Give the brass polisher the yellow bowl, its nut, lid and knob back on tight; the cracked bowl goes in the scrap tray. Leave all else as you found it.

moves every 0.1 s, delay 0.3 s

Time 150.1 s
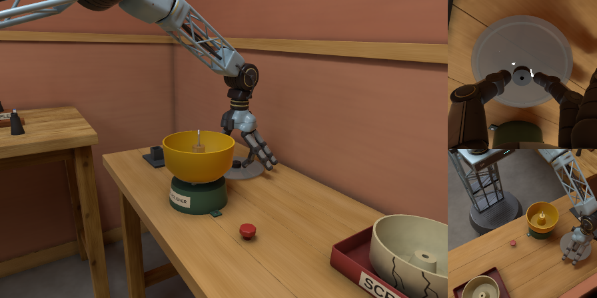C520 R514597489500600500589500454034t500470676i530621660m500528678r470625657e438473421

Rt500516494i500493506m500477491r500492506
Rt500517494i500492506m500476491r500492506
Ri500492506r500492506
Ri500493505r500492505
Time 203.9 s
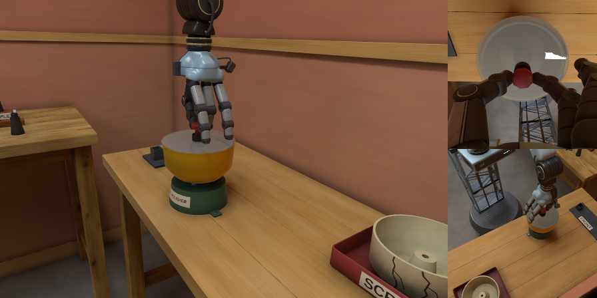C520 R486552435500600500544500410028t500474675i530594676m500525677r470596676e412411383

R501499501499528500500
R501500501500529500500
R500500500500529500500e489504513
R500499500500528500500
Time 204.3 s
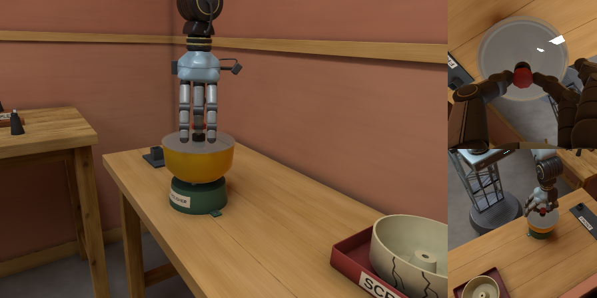C520 R486552435500600500501500400028t500474675i530594676m500525677r470596676e408412386

R500499501499522500500
R500499500500515500500
R500500500500499500500
R500500500500495500500
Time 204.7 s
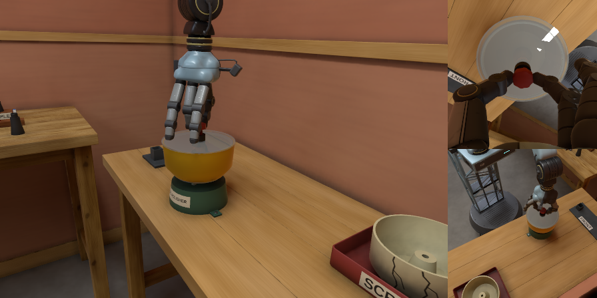C520 R486552435500600500463500407028t500474675i530594676m500525677r470596676e405413391

hold
hold
hold
R500500500500499500500t500528488m500456478r500499500
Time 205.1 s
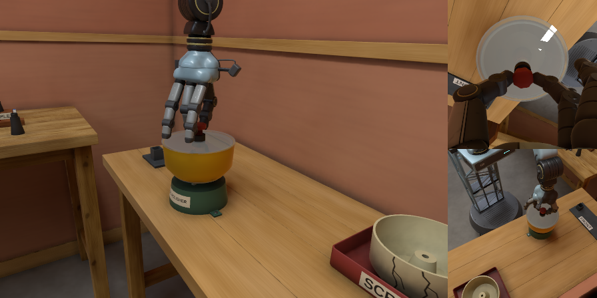C520 R486552435500600499458499409028t500474675i530594676m500525677r470596676e404414392

R500500500500498500500t500513496m500479493
Rt500499500m500499500r500501500
R500498500m500501500r500501500
R500491499
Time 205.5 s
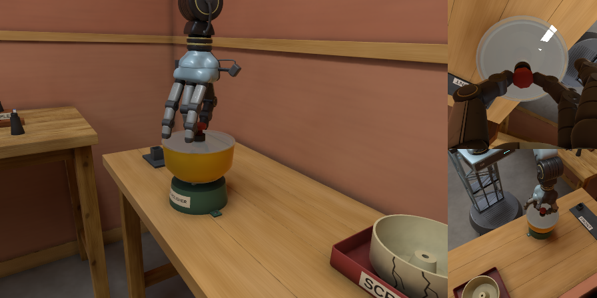C520 R486552435500600499458499409028t500474675i530594676m500525677r470595676e404414392

R500481499t500500499
R500468499t500498500i500504498m500501500r500503498
R500460500t500494500i500509496m500505500r500508496
R500461500t500490501i500519490m500509500r500517490
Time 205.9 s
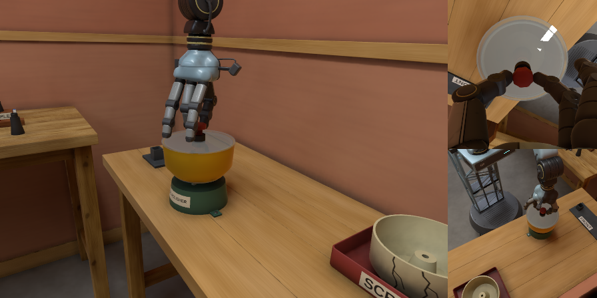C520 R486551435500600499459499409032t500472675i530594676m500528678r470596676e404413391

R500467500t500487501i500517490m500512500r500516490
R500477500t500486501i500515490m500512500r500516489
R501485500t500486500i500512491m500512500r500513490
R500493500t500487500m500512500r500510492
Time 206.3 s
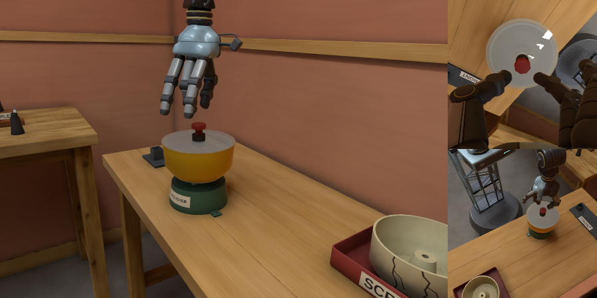C520 R486536435500600500459500409040t500468675i530603672m500531678r470604672e400408386

Ri500507495r500506495
Ri500504497
hold
hold
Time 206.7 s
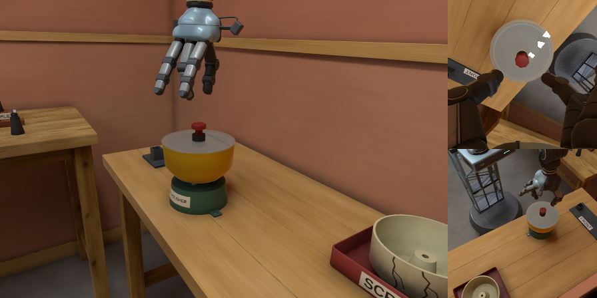C520 R486529435500600499459499409070t500453676i530620660m500546678r470621660e398406383

Ri500502498
hold
R501500500
hold
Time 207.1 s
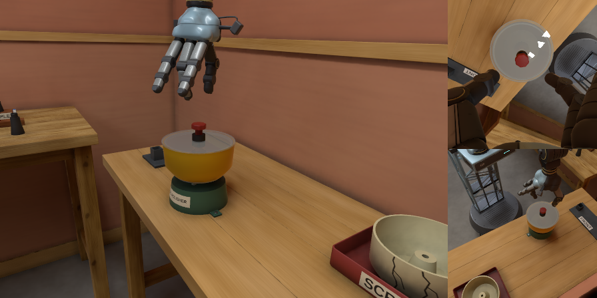C520 R486529435500600499459499409079t500448676i530622659m500550678r470624657e398406383

hold
hold
hold
hold
hold
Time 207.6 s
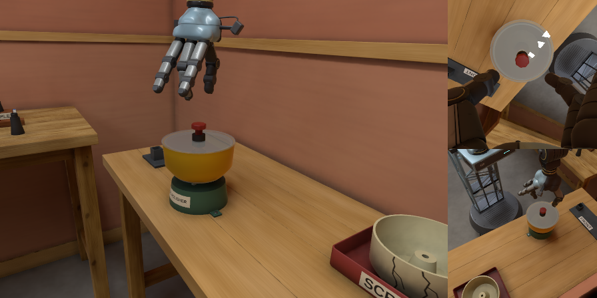C520 R487529435500600499459499409079t500448676i530623659m500550678r470624657e398406383

hold
hold
hold
hold
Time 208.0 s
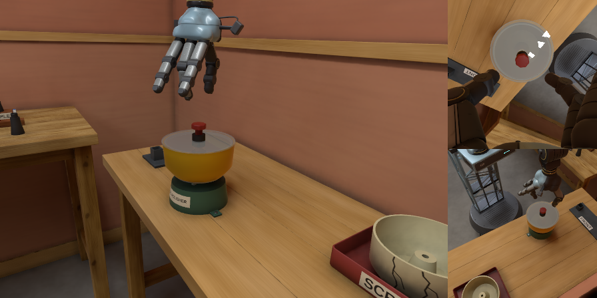C520 R487529435500600499459499409079t500448676i530623659m500550678r470624657e398406383

hold
hold
hold
hold
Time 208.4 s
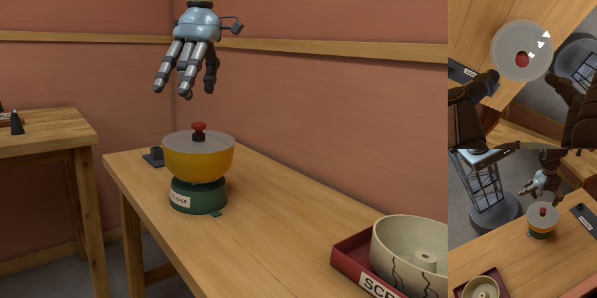C520 R487529435500600499459499409079t500448676i530623659m500550678r470624657e398406383

done
